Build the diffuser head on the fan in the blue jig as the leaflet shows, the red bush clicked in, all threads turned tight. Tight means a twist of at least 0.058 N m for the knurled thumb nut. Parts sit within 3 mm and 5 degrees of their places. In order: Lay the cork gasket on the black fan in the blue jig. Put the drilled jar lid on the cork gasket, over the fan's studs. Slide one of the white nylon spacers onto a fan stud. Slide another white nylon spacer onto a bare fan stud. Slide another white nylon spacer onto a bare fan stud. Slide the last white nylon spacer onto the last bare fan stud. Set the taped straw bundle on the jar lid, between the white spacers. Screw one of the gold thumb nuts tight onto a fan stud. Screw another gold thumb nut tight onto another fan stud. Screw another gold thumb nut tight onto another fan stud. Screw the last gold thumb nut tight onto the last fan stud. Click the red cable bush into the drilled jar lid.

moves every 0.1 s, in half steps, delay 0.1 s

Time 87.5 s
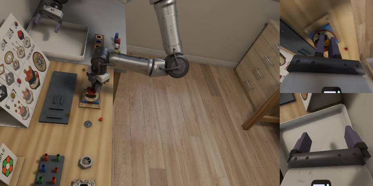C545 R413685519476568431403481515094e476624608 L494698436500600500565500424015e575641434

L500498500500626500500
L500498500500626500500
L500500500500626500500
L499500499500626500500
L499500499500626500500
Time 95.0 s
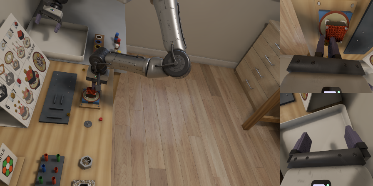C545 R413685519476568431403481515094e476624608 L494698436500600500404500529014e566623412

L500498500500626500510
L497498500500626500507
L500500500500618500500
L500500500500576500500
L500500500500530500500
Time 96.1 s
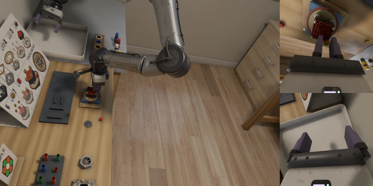C545 R413685519476568431403481515094e476624608 L494698436500600500463500593021e561616405

L501500501500376500500
L500500500500376500500e525528526
L500500500500374500500
L500500500500374500500
L501502501500372500500
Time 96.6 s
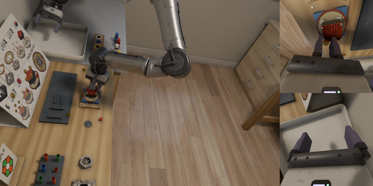C545 R413685519476568431403481515094e476624607 L494698436500600500400500509021e567624413

L500500500500374500500
L500500500500374500500
L500500500500374500500
L500502500500374500500
L500500500499374499500
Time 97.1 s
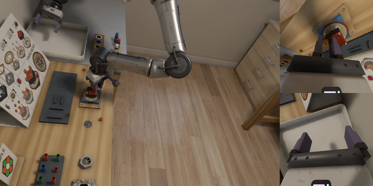C545 R413685519476568431403481515094e476624607 L494698436500600501449500414021e572633422

L500500500499374499500
L499500501500374500500e511530538
L500500500499374501500
L500500500500374500500
L499500501500374500500
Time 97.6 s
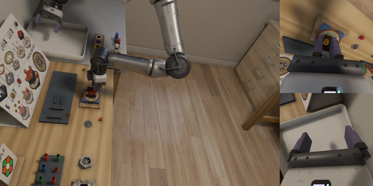C545 R413685519476568431403481515094e476624607 L494698436500600500555500416021e575641433

L500500500500374500500
L500500500500374500500
L500500500500374500500e497536558
L499502501499374499500
L500500500499374499500
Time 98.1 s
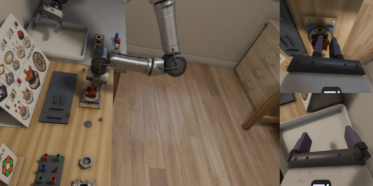C545 R413685519476568431403481515094e476624608 L494698436500600500599500513021e574651448

L500500500500374500500
L500500500500376500500e480536580
L499502501500376500500
L500500500499374499496
L499500501499374499500e454534592
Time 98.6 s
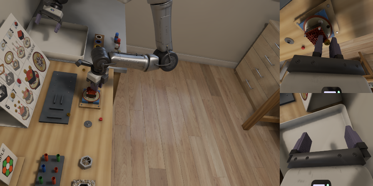C545 R413685519476568431403481515094e476624607 L494698436500600501532499595021e568660470

L500500500499382499496
L500500500500424500500
L500500500500478500500
L499500499497546500500e527490460
L500500497499596501500
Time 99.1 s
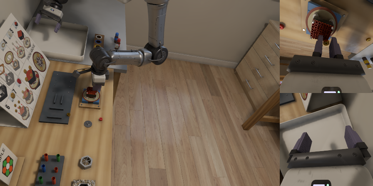C545 R413685519476568431403480515094e476624608 L494698436500600500489500599017e562663479

L501500499500622500496
L500498500500628500500e544464404
L499500501500628500496
L501500499503626500500
L500500497503626500496
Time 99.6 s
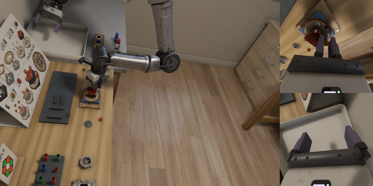C545 R413685519476568431403481515094e476624608 L494698437500600500583500555015e573655457

L500500497500626500500e515456418
L499500499500626500496
L499498499500626500505
L500500500501626501500
L500500500501626501500
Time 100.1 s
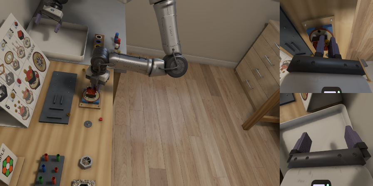C545 R413685519476568431403481515094e476624608 L494698436500600500586500450014e575645438

L499500499500626500500
L497498500500628500500
L499498501500628500500
L500500500500626500500
L500500500500626500500
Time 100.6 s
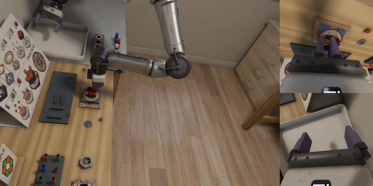C545 R413685519476568431403481515094e476624608 L494698436500600500492500400015e573636426

L500500500500626500500e483464457
L500500500500626500500
L499498499500626500500
L499498499500628500500
L499500499500628500500
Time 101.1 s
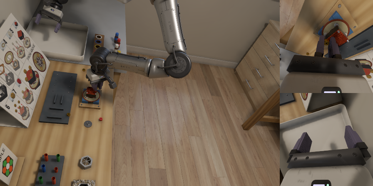C545 R414685519476568431403481515094e476624608 L494698436500600500407500463016e569628416

L499500499500628500500
L499500499500626500500
L499500499500626500500
L497500500501626501510
L499498501501628501506
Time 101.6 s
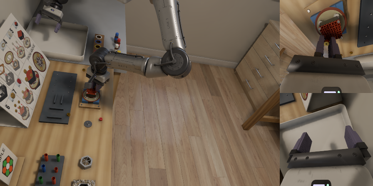C545 R413685519476568431403481515094e476624608 L494698436500600500426500567015e564620408

L499498501500618500500e467464468
L500500500500578500500
hold
hold
L501500501
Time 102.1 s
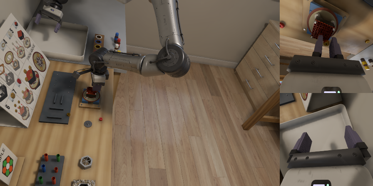C545 R413685519476568431403481515094e476624608 L494698436500600500474500597022e559615404

hold
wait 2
L499470504500492500500
L495440511500480500500
L487434526500446500500
L479450543500414500503
